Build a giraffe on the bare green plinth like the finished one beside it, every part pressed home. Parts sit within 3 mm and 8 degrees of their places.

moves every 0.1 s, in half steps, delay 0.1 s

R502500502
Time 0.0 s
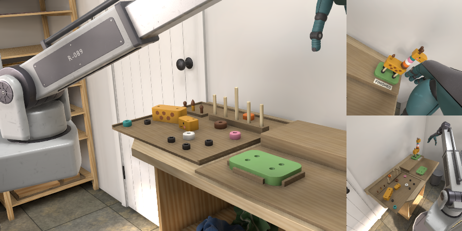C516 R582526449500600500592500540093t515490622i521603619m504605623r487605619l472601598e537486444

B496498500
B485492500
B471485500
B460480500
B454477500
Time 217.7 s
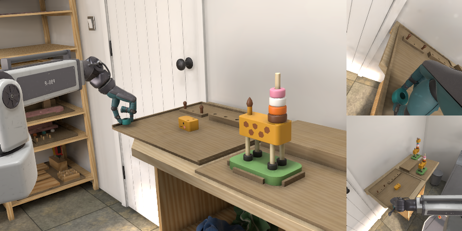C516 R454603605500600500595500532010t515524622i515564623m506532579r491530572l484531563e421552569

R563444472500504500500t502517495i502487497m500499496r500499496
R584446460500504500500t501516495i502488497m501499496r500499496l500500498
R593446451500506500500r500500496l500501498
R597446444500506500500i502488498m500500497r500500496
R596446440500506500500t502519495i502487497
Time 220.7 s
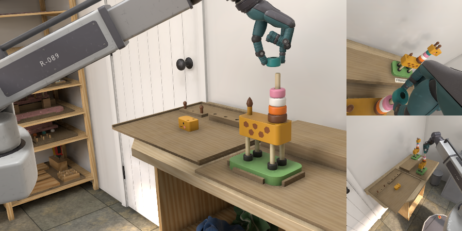C516 R559538482499600501600501507009t515525622i515565623m507533570r492529564l483531556e509497476

hold
hold
hold
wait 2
R501502504
hold
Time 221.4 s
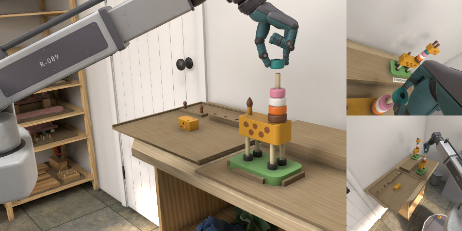C516 R560539481500600500600500507009t515525622i515565623m507533570r492529564l483531556e509498475

hold
hold
R500502502
R499504504
R501506504
R502510502
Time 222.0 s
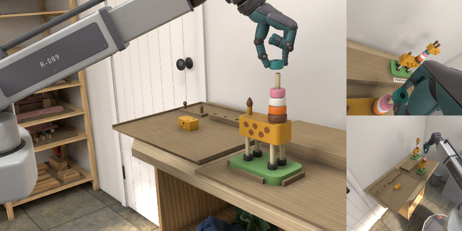C516 R559539481500600500600500507009t515525622i515565623m507533570r492529564l483531556e509499475

R504512501
R505510497
R507510497
R504510499
R502510500
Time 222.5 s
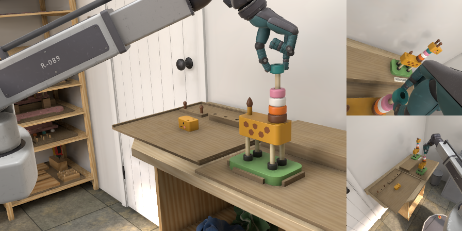C516 R560542481500600500600500507009t515525622i515565623m507533570r492529564l483531556e509501475

R500510502
Rt503519494
hold
hold
R502508500
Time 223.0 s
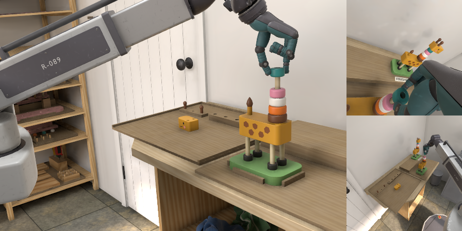C516 R560544481500600500600500507009t515525622i515566623m507533570r492529564l483531556e509502475

R502518500
R500526502
R500528502t502514496i502487497r500500499
R502522500t501505499i501495499
R502514500t500499500i500499500r499500500
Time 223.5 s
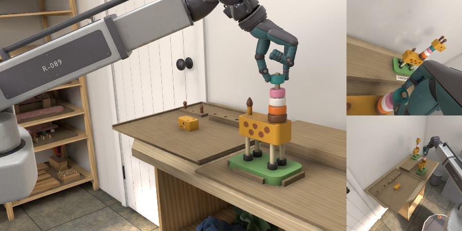C516 R560548481500600500600500507009t515525622i515566623m507533570r492529564l483531556e509506475

R502508502t500499500i500501500r499500500
R502506502t500499500r500500499
Rt500499500r500500499
Rt500497500i500502500
Rt500494500i500508500m500500503r500500503l500500502
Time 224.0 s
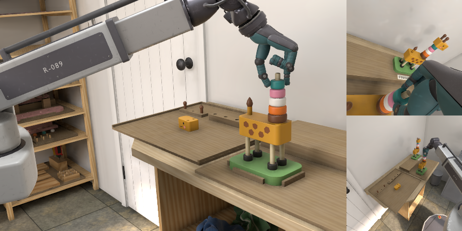C516 R560551482500600500600500507013t515523622i515568623m507533570r492529565l483531556e509508476

Rt500493500i500510500m500501510l500499506
Rt500495500i500507500m500501507r500501509l500500510
Rt500499500m499502510l500500505
R500496500m499502507l500502508
R500486500m499502507r499501503
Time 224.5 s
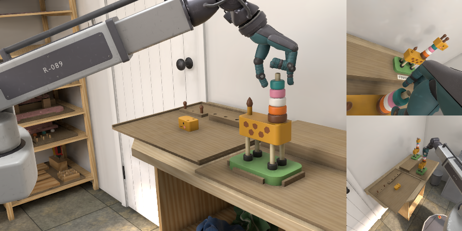C516 R560551482500600500600500507024t515516622i515577623m507534579r492529573l482531564e509508476

R502474500m500501503r499501503l500501506
R502462500m500501503r500501503l500501502
R502458500m500501502l500501502
R502466500
R502480500
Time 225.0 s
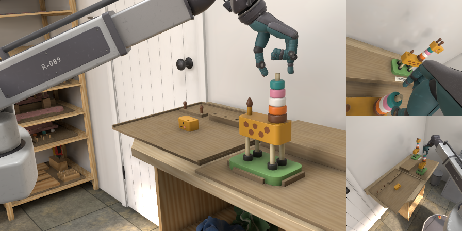C516 R560543482500600500600500507025t515517622i515578623m506536586r492531578l482532570e509502476

R502490500
hold
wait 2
Rt500498501i500503500m500501503
Rt500491501i501511499m499508512
Rt500482501i503518498m498530531
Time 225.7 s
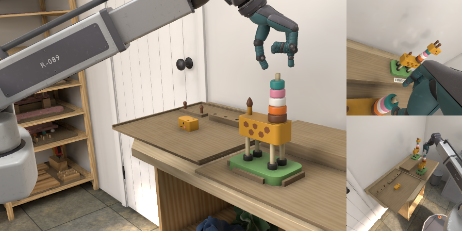C516 R560540482500600500600500507025t515517622i515578623m506536587r492531578l482533570e509499476

Rt500477500i506521496m498551534
Rt500481499i505516497m499559523
Ri506509498m502540507
Rm502522499
hold
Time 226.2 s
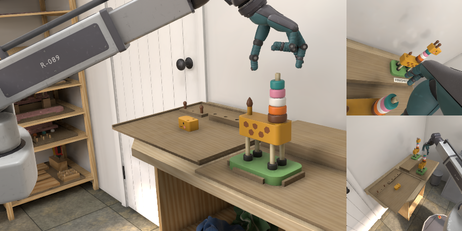C516 R560540482500600500600500507093t515491622i522603619m504597624r492531578l482533570e509499476

Rt500500499i500499500m501501499
R496504511500494500500t500504500i500496501m500497500
R489508524500486500500t500505501i500498501m500497501
R479514543498476502500t500502500i500501500m500499500
R471518562498466502500t500501500i500499501m500499500
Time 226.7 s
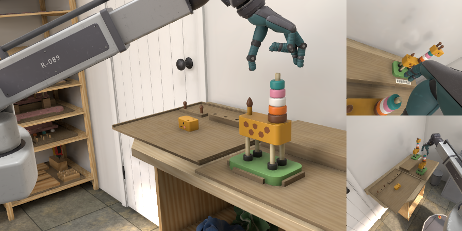C516 R559541484500600500599500511093t515493622i524601620m506602623r492531578l482533570e508500477

R461526582496456499500t500504501i500499500m500498500r500500499
R454532599496446497500t500500499i500499500m501500500r499500500
R448538606496440497500t500501500m501500500
R447542610496438499500t500498499i500499500m500501499
R447544612496438499500t500499500
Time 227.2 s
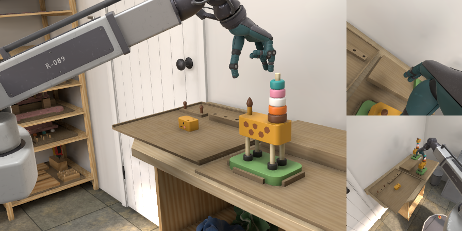C516 R547548506502600496585500552090t515495622i524601620m507601623r491531578l482533570e501506488

R447546612498438498500m499500500
R447548610498438498500
R448550608498438498500
R448554608501440496500
R448554608501440496500
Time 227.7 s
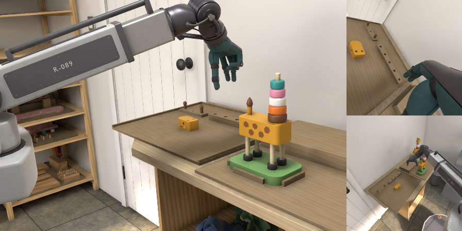C516 R533561536508600495543501590091t515494622i524600620m506601623r491531578l482533570e498517505

R448556606501440496500
R448558604501440496500
R449560602501440496500
R451562602503442496500
R456560595502446498500
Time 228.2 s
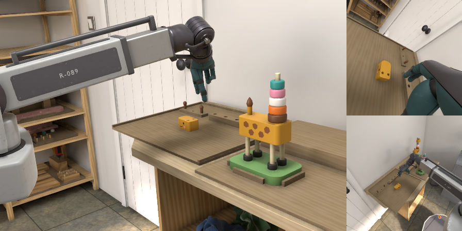C516 R519576564514599500489501599091t515494622i524600620m506601623r491531578l482533570e496529526

R461554584502452498500
R468546567502462498500
R476540548502472498500
R486530530502482498500
R493518517502488500500
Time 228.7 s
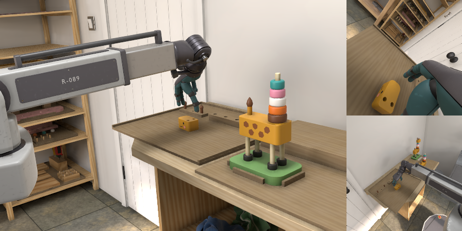C516 R508590585515599507451501587091t515494622i524600620m506601623r491531578l482533570e497541545

R498508508
hold
hold
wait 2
R503500496
R503498495
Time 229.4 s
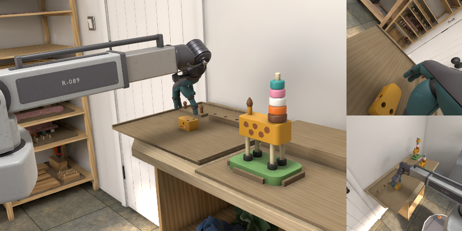C516 R507592588514599509447500585091t515494622i524600620m506601623r491531578l482533570e498543547

hold
hold
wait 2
R502502498
R502510498
R503518496
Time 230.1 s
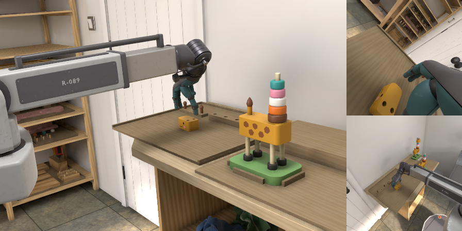C516 R508592587514599509447500585091t515494622i524600620m506601623r491531578l482533570e498543547

R503522495
R503526495
R503528496
R500528498
R500524498
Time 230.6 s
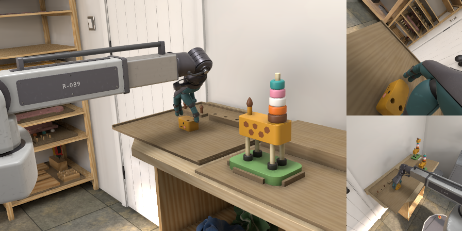C516 R508599586514599509447500585091t515494622i524600620m506601623r491531578l482533570e498548546

R502520498
R502514498
R502508498
hold
hold
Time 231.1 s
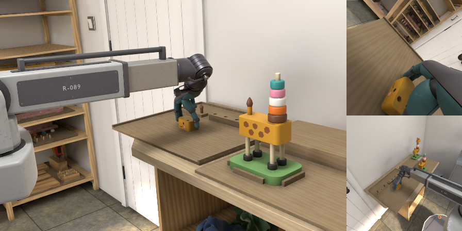C516 R508603586514599509447500585091t515494622i524600620m506601623r491531578l482533570e498552546

R500500500
hold
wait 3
Ri500496501
Rt500504500i500482503m500496500
Rt500505500i500482503m500495500
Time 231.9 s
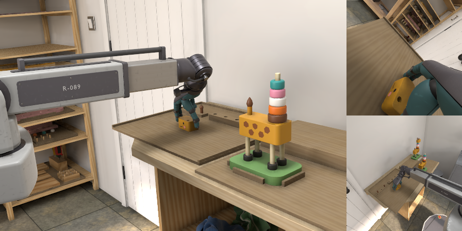C516 R508604586514599509447500585090t515495622i524597621m506601623r491531578l482533570e498553546

Rt500505500i500490502m500495500
Rt500502500m500495500
Rt499500500i500501500m500495500
Rt500499500i500501500m500495500
Rm501495500
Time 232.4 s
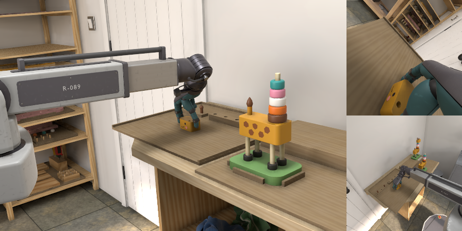C516 R508603586514599509447500585077t515497622i524587623m506593623r491531578l482533570e498553546

Rm501495500
Ri500501500m500495500
Rm500495500
Rm500495500
Ri500501500m500499500
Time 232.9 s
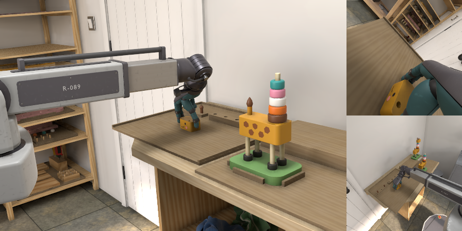C516 R508604586514599509447500585076t515496622i524589623m506586623r491531578l482533570e498553546

Rt500519501i499493501m500492499r500500497l501499499
Rt501536498i498484501m499485497r501499496l501499496
Rt502546494i498479500m499478495r501499496l502499496
Rm499477495r500499496l502500496
R502494498t503545492i499480499m500476494r500499496l502500496
R502484498r500499496l501499496
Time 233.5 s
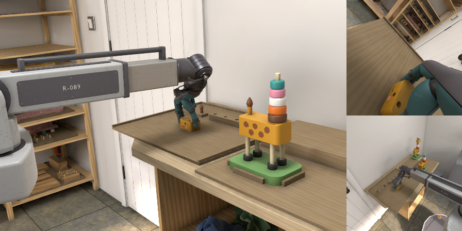C516 R508603586515599509447500585070t515500623i523584623m506584623r492530575l483531566e498552546

R506466493500506500500i499482499r500499496l501499496
R507450483500512500500t502545492r500499496l501499496
R517440467500526500500r500499496
R527438446500542500500r500499496l500500497
R536436432500556500500r500499496
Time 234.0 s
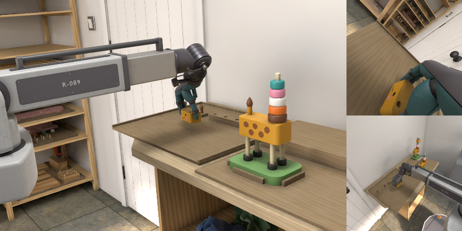C516 R510594583515599507456500590069t515501623i524584623m506585623r492529569l484530560e497544542

R538436424500562500500
R541436420500564500500r500500497l500501499
R543438419500564498500
R542440421500566498500
R542440421500566500500
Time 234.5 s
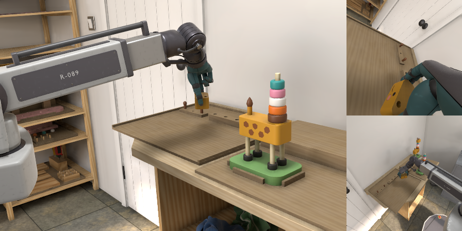C516 R520576563517599498510500599069t515501623i524584623m506585623r492528565l483531557e490530524

R542440421498566500500r500501498
R543442419498566500500
R544444421498566500500
R544446421498566500500
R544446421498566498500
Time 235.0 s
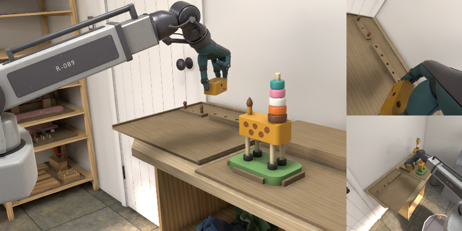C516 R530561541512599489566500575069t515501623i524584623m506585623r492529564l483531556e487517514

R545448419498566500500
R545450419498566500500
R545450419498566500500
R545452419498566500500t501544491
R545452419498564500500
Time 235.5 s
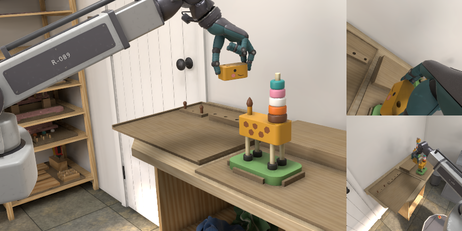C516 R541547519504599484597500524069t515501623i524584623m506585623r492529564l483531556e492506509

R545454419498564500500
R545456419498566500500
R545460419498566502500
R547468420498566502500t500543492i498480499
R544480423498562502500
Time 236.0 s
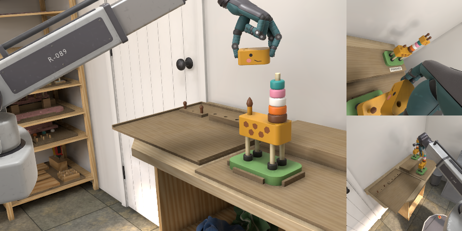C516 R552535498494599485594500465069t515501623i524585623m506585623r492529564l483531556e506494505

R539492430498558502500
R532504441498548502500
R526514454498538500500
R518518469498526500500
R512516482498514502500
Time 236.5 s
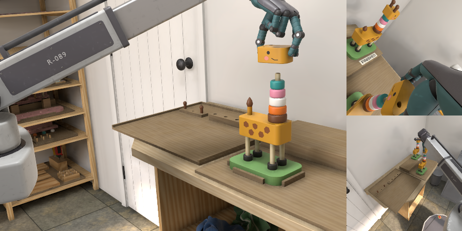C516 R561533481487599489566501425069t514501623i524585623m506585623r492529564l483531556e524492500

R506510491498506502500
hold
hold
hold
Rt503543492
hold
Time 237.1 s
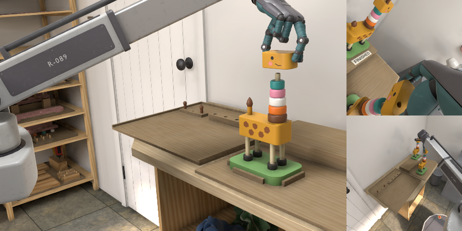C516 R562535478486598489561500421069t514501623i524585623m506585623r492529564l483531556e527494499

R502500502
hold
hold
hold
R502502498502500500500
R507506497502502500500
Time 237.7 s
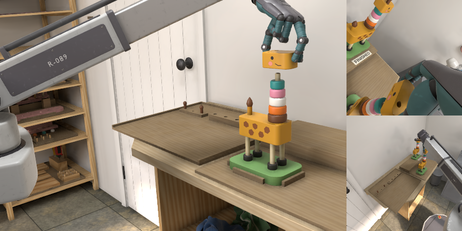C516 R562535478486598489561500421069t515501623i524585623m506585623r492529564l483531556e527494499

R509508498
R509508498502502500500
R509508498
R506510499
R502510498
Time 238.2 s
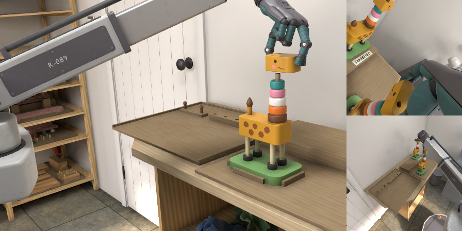C516 R564538478485599491560501420069t515501623i524585623m506585623r492529564l483531556e529495498

R500510498500500502500
R501510496
R501510496
R500508498
R500508502
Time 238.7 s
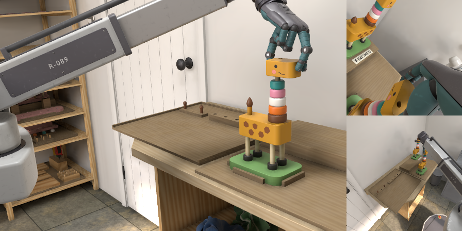C516 R564540477485598491560502420069t515501623i524585623m506585623r492529564l483531556e529498498

R502508502
R502508500
R502508500
R500506500
hold
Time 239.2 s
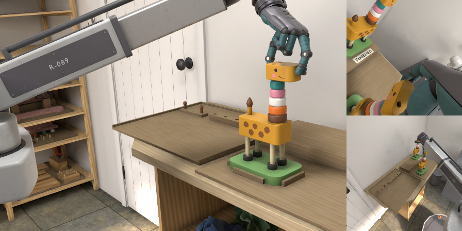C516 R564542477485598491560502420069t515501623i524585623m506585623r492529564l483531556e529500498

hold
hold
R502510500
R502518500
R500522500
R500526500
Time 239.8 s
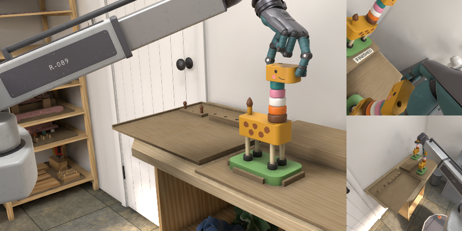C516 R564543477485598491560502420069t515501623i524585623m506585623r492529564l483531556e529501498

R502532500t503544492m500476495
R502534500
R500528500
hold
hold
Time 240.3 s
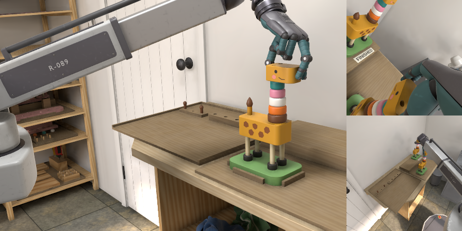C516 R564545477485598491560501420069t513502623i525585623m506586623r492529564l483531556e529502498

R500512500t502523499i499490501m500488499
R500500500t501500500i499500500m500499500r500500501
R500500498t500499500i499500500m500501500r500500501
Ri499500500r500500499
R500500500t500501500m500501500r500500499
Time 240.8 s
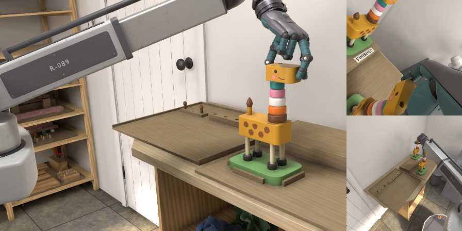C516 R564545477485598491560502420073t513499623i525587623m506588623r492529565l483531557e529502498

Rt501500500i500501500m500501500
Rt500496500i500504500m500505500r500500501
R500498500t501495499i500509498m500509500r500500503l499501504
R500486500t501495499i499513497m500510500r499501509l499500506
R502470500t501499499i499508498l500500510
R501450506i499503499r499502508l500501507
R496438520500496500500t501502500i500498501m500498500r500502506l500501508
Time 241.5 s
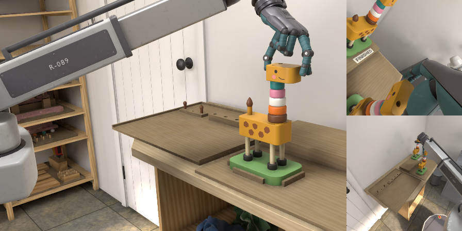C516 R564541477485598491560502420090t514494622i524600620m506599623r492529572l482531563e529499498

R485448554502486498500t501505500i500494501m500494500
R474466589503476496500t501508500i500492502m500490500r500501502
R468488610503470496500t500510500i500491502m500489500
R466506616503470496500t500511500i500492501m500489500
R468524616502470498500t500511500i500491501m500489500
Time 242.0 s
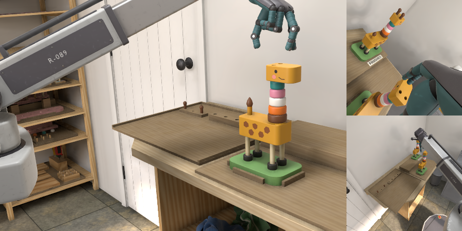C516 R559530495488599490571501430074t515502622i524592622m506590623r492532578l482532570e521490510

R469534614504470499500t500509500i500490500m500489500
R469540612505470497500t500507500i500489500m500488500
R468544610505470497500t500506500i500490500m500489500
R468546610504470499500t500506500i500490500m500495500
R470546610506470499500t500507500i500495500m500496500
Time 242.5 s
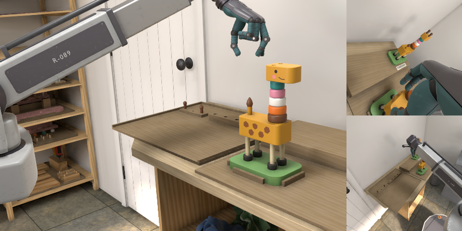C516 R550539525494599489588500453044t515516622i524576623m506572623r492532578l482532570e506498530

R470548610506470499500t500507500i500495500
R470548608504472499500t500507500
R470550606504472499500t500508498i499492499m500494498r500499498l500500499
R470552606506470499500t499500500i500499500m501500500r500500499l500500501
R470552606506470499500t500501500m500501500l500500501
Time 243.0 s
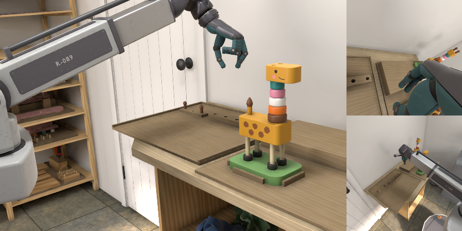C516 R541552555498600491598500478027t515526622i524568623m506568623r492532578l482532570e495509548

R473554605506472499500m500503501
R473556605506472501500
R473556605506472501500
R473558605506472501500
R471558602506472501500
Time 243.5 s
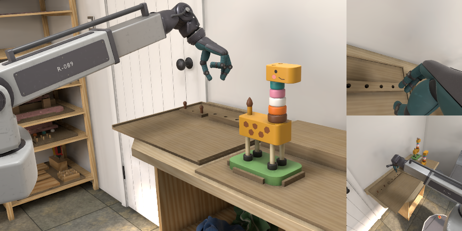C516 R533566584500600495600501505027t515526622i524568623m506569623r492532578l482532570e488521565

R473560603506472499500
R474560601506472499500
R478556591504474501500
R480552580504478503500
R485544562504484501500
